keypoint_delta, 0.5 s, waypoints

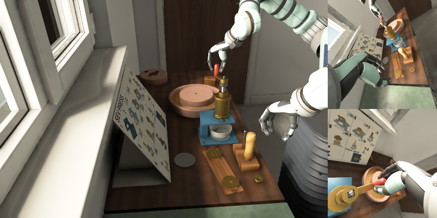R 176 395 929, 0 100 -1, -74 0 67, 19, tips 12 23 105, 18 54 106, 3 54 106. L 261 409 534, 0 100 0, 60 0 -80, 25, tips 13 -20 104, 18 -58 105, 3 -58 105. Base. Camera 661, -3 52 86, 100 5 0

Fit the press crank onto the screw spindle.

R499500500521499507479499494t500494500i500508499m501508500 L500500500503500497497500504t500499500i501499500m500500500 B500500500
